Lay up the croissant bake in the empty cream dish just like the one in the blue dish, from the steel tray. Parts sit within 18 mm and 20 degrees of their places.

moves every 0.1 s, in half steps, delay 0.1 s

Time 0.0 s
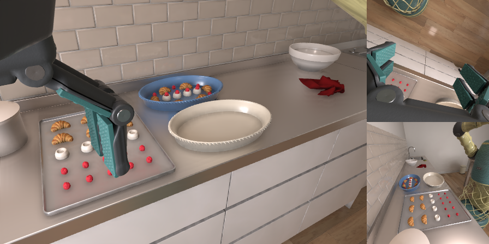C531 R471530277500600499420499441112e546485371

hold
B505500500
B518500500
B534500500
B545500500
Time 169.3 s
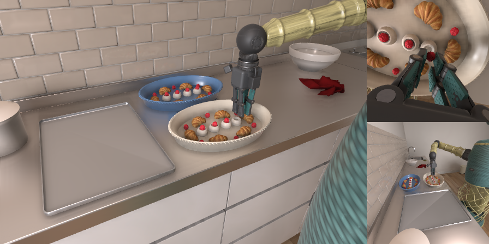C531 R549598433500600499589500546016e666514446

hold
hold
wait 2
R497498499
hold
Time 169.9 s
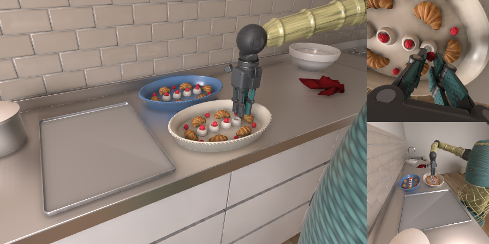C531 R549597432500600500589500545016e665514446

hold
hold
R500516500
R500532500
R499536498
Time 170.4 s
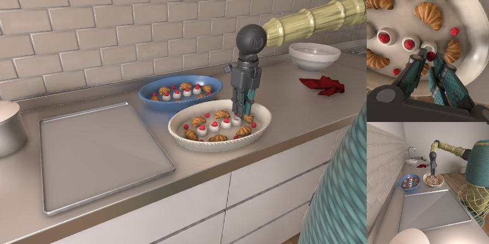C531 R549598432500600500589500545016e665514446

R499526498
R499516498500498500500
R500506500500498500506
R500502500500500500500
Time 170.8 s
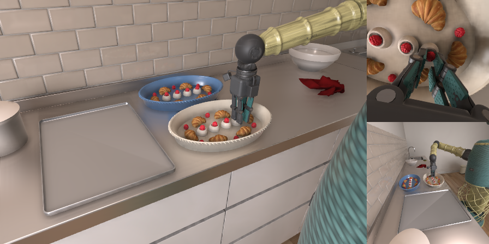C531 R548605432500600500589500546016e664516447

hold
hold
R499496498
R499476498
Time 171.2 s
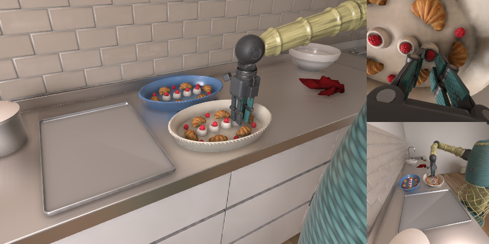C531 R549605432500600500589500546022e664516447

R498450501500498500540
R496420501500488500540e513480489
R492402501500478500540
R478396503500472500540
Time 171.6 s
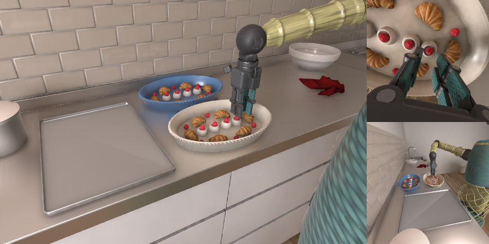C531 R548595433500600500587500549038e666513446

R460400505499470498540
R440410510499470498536
R426422512499470498500e431462509
R416432514500468500500
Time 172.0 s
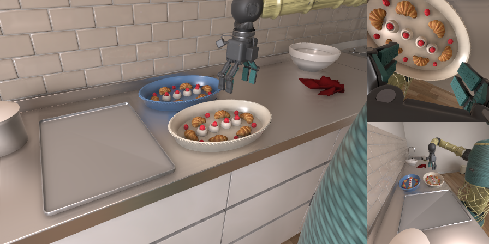C531 R541574434500600500575500566112e660504444

R410444516500468500500
R410450516500470500500
R416454514500474500500
R436466511500480500500
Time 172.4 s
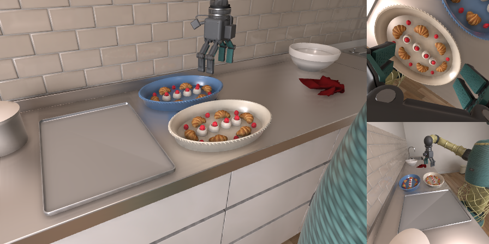C531 R522561437501600500557500582112e642497446

R455476509501486502500
R478488503
R494496500501498502500
hold
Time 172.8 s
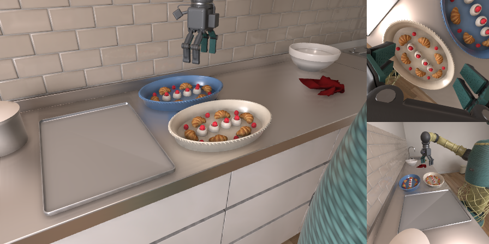C531 R512555439501600500548500588112e632494446

hold
hold
hold
hold
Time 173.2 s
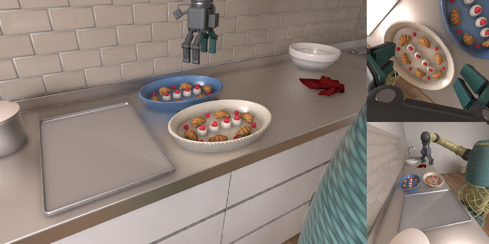C531 R512555439500600500548500588112e632494446

hold
hold
hold
hold
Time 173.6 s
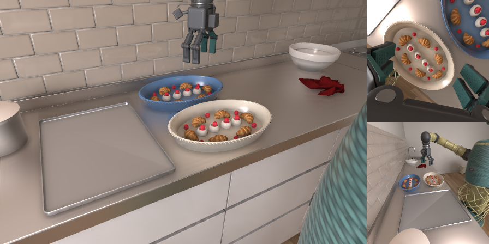C531 R512555439500600500548500588112e632494446

hold
hold
hold
hold
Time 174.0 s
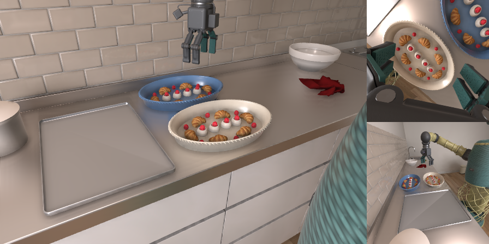C531 R512555439500600500548500588112e632494446

done
